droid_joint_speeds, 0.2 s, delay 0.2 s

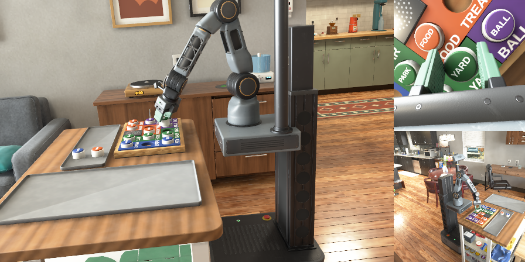R joints -13 6 140 -63 30 -69, 411 -5 894, 39 -37 -85, -69 -73 0, 45. Torso joints 440. Base. Camera 337 1562 1291, -4 -96 -29, -100 6 -7

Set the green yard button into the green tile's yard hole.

[-0.01, -0.01, 0.00, 0.02, 0.01, -0.01, 0.63, 0.000, 0.000, 0.000, 0.00]
